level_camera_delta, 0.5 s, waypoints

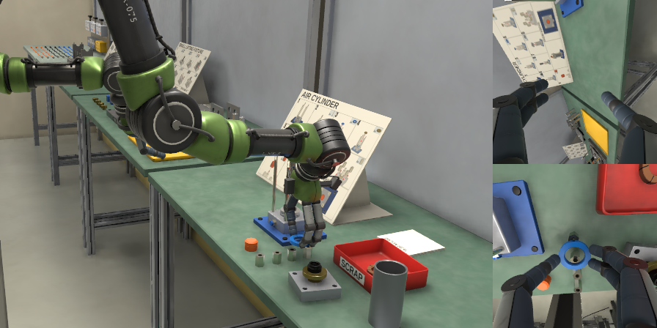R 137 514 1143, 0 100 0, 43 0 -90, 41, tips 0 -30 145, 12 29 146, -12 27 146. L -168 381 1392, 67 56 48, -64 77 1, 80, tips 0 49 145, 12 -47 147, -12 -48 147. Base. Camera 569, 1 30 95, 100 -4 0

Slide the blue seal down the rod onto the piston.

R500514500500500499485t500503500i500498500m500498500 L500500500500500500501t500500500i500500500m500500500 B500500500
